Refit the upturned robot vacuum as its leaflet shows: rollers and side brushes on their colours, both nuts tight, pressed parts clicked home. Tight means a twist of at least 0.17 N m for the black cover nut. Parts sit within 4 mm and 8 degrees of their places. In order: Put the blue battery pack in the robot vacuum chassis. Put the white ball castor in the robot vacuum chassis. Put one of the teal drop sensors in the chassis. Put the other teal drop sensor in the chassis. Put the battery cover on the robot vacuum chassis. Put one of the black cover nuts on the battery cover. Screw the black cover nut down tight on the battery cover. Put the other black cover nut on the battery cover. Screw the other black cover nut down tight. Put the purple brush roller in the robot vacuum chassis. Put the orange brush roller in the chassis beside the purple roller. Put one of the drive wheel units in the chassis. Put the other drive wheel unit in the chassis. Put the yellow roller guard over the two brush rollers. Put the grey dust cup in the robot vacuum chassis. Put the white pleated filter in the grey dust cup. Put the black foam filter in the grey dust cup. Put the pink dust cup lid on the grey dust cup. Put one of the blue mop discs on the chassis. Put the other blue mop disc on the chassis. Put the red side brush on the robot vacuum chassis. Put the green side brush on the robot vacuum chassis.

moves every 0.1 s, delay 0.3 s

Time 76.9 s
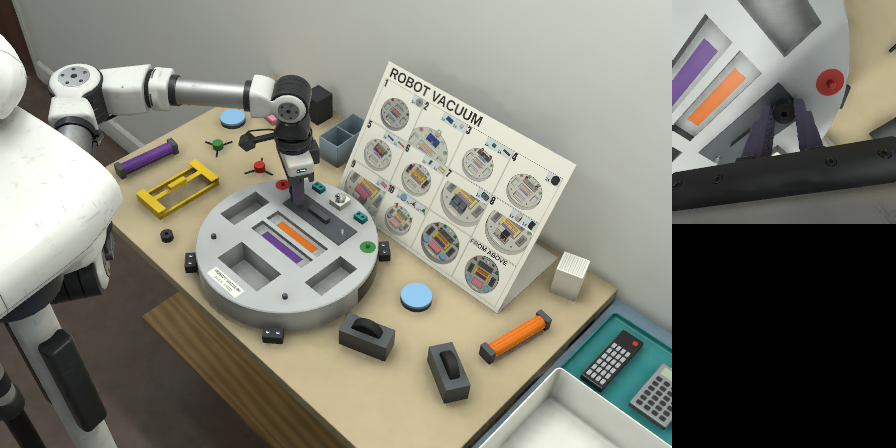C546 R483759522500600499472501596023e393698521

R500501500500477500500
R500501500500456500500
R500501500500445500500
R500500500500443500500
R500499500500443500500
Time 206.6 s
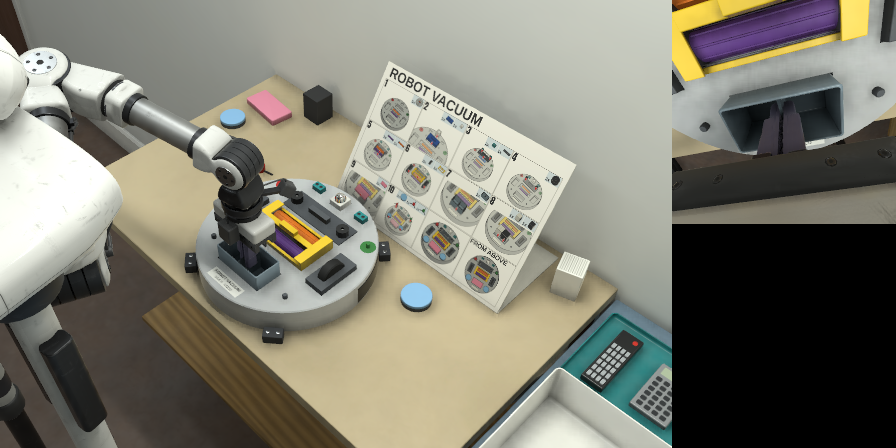C546 R463760481499600499570500429002e382687517

R500506500
R500506500
R500505500
R500505500
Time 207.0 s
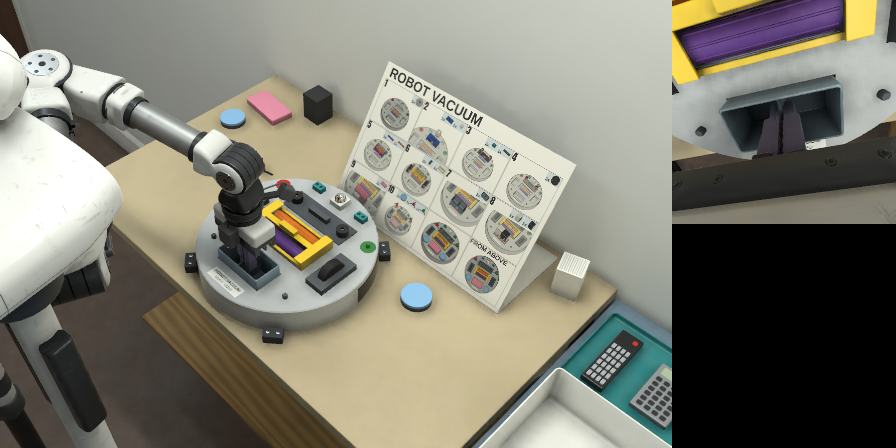C546 R463762481499600499570500429002e382688517

R500505500
R500505500
hold
hold
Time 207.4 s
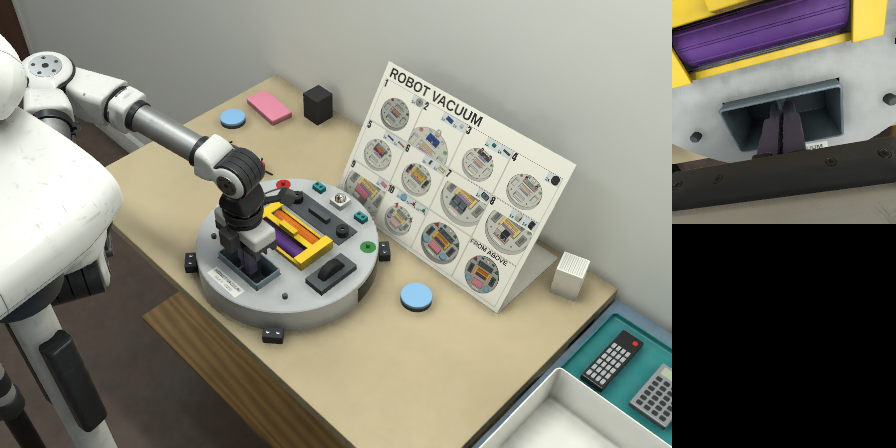C546 R463765481499600499570500429002e383690518

R500501501
R500500501500500500510
R500500500500500500507
hold
hold
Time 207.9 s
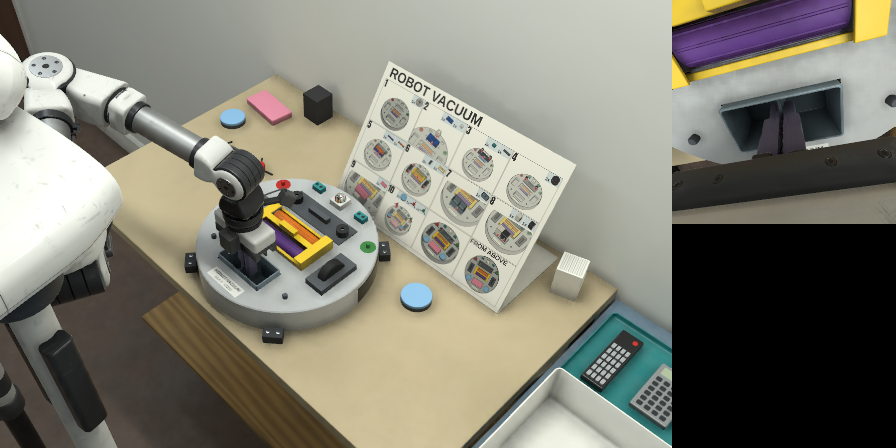C546 R463766481499600499570500429002e383690518

R500497500
R500486500
R501474500500501500537
R510466502502507500500
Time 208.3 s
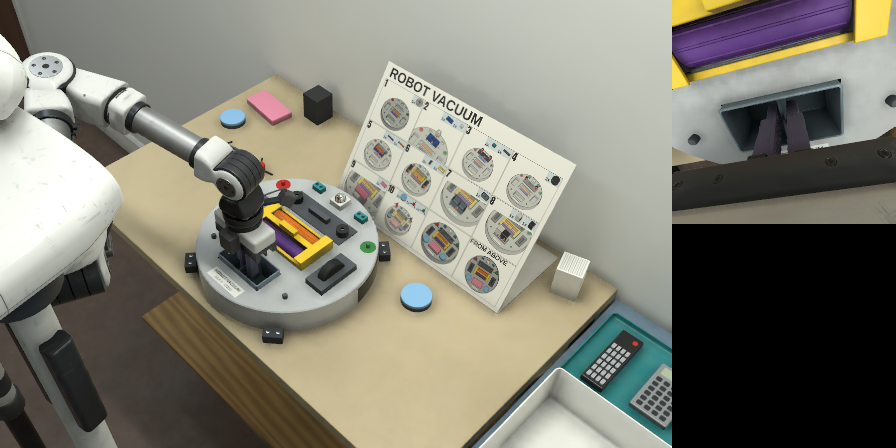C546 R463765481499600499570500429008e383690518

R521463504503513499540
R533472505504520499540
R541485506506525499540
R544492507507527500528
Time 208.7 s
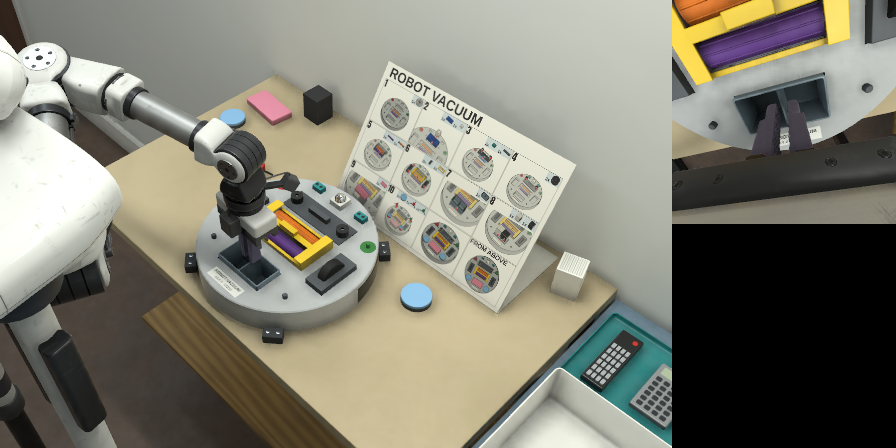C546 R466754481500600501565501424018e383685517

R544494507507527500500
R544495507508527500500
R544496507508527500500
R544496507508527501500
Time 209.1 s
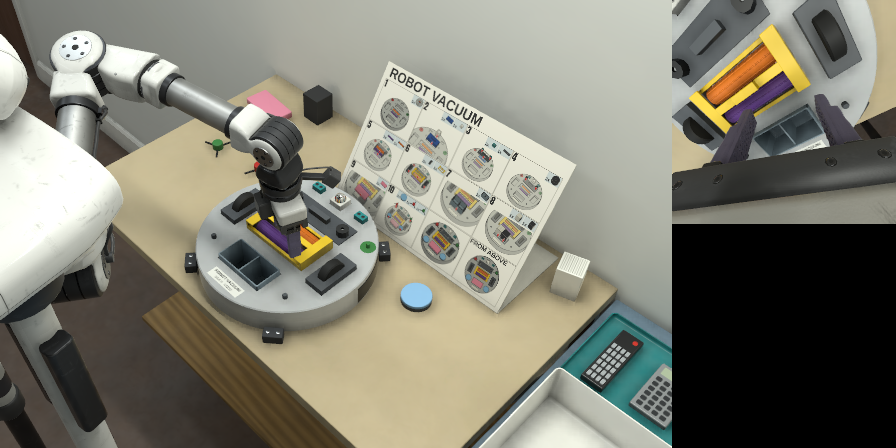C546 R483747484502600509533508406068e399681519

R543496507508527502500
R543496507509526503500
R543496507509526503500
R540498507508524503500
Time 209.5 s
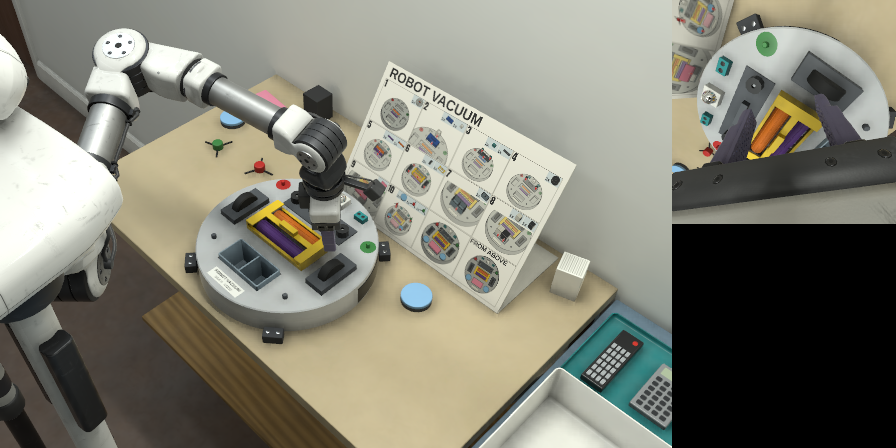C546 R502745488506598519493519402067e417679518

R534500506507520503500
R524505504506514502500
R514509502504509501500
R506507501
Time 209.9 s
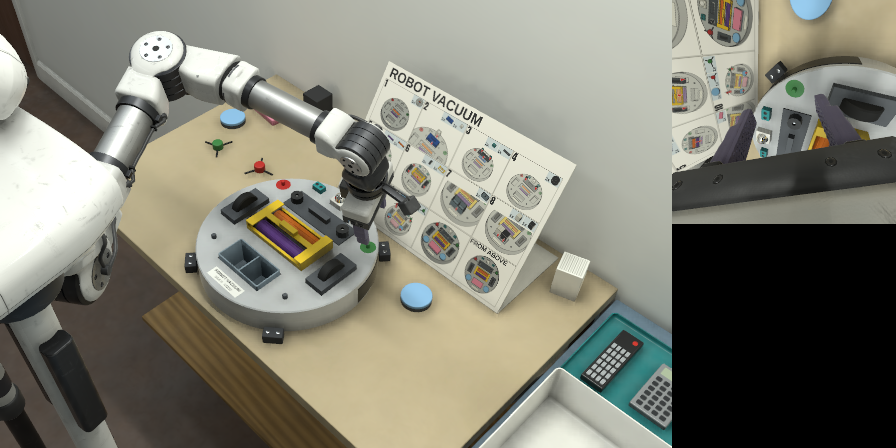C546 R520744491509596527457529414067e432678515

hold
hold
hold
B503500495
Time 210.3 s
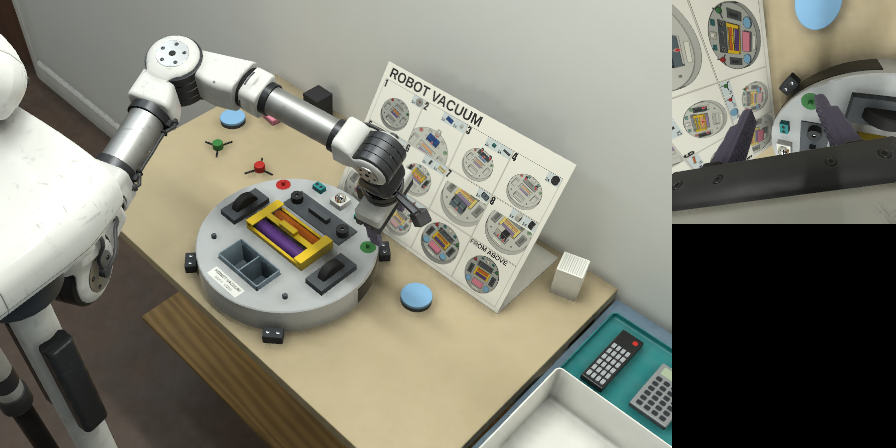C546 R525747492511595531447532421067e439679513

B510499481
B518498465
B523497455
B522497458
B515498471
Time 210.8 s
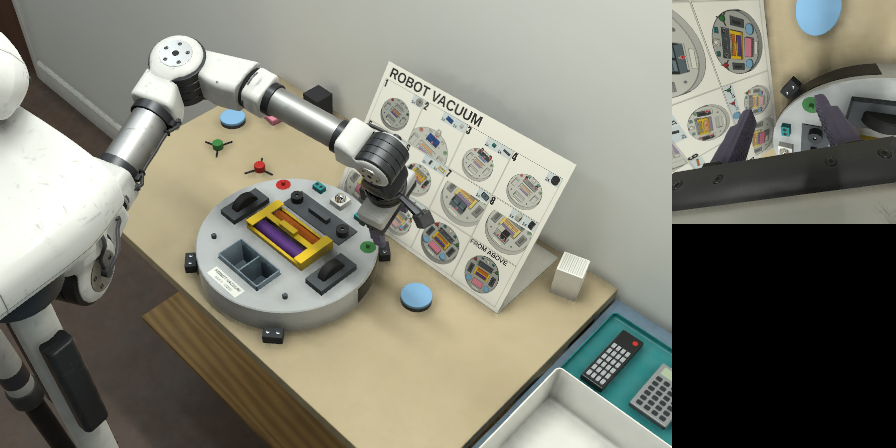C546 R528746490512595530446532422067e442679513

hold
hold
hold
hold
